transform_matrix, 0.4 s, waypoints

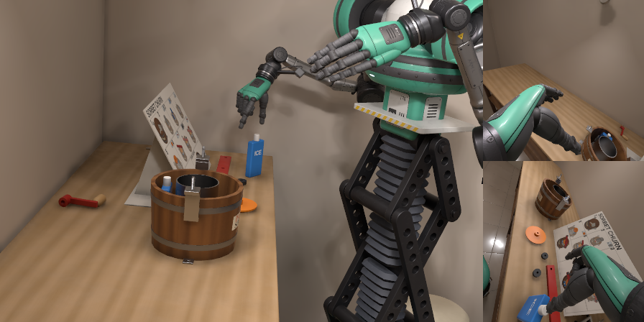R 258 -370 187, 5 -4 -100, 88 47 3, 68, tips 15 -9 124, 15 103 124, 6 44 74, -10 40 66, -21 39 60. L 488 331 488, 36 -69 -63, -91 -42 -6, 96, tips 15 12 123, 21 -106 124, 4 -106 125, -13 -107 122, -28 -104 102. Base. Camera 1179 1309 645, -45 -84 -29, -89 45 8
right matrix: -0.465 0.884 0.050 0.258 0.884 0.467 -0.036 -0.370 -0.055 0.027 -0.998 0.187; gripper: 0.068; thumb: 0.015 -0.009 0.124; index: 0.015 0.103 0.124; middle: 0.006 0.044 0.074; ring: -0.010 0.040 0.066; little: -0.021 0.039 0.060
left matrix: 0.222 -0.905 0.362 0.488 -0.595 -0.420 -0.685 0.331 0.772 -0.063 -0.632 0.488; gripper: 0.096; thumb: 0.015 0.012 0.123; index: 0.021 -0.106 0.124; middle: 0.004 -0.106 0.125; ring: -0.013 -0.107 0.122; little: -0.028 -0.104 0.102
base: 0.000 0.000 0.000

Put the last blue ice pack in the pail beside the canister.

right matrix: -0.404 0.915 -0.003 0.213 0.915 0.404 -0.004 -0.410 -0.002 -0.005 -1.000 0.163; thumb: 0.015 -0.010 0.123
left matrix: 0.223 -0.905 0.362 0.489 -0.596 -0.420 -0.685 0.331 0.772 -0.063 -0.633 0.488
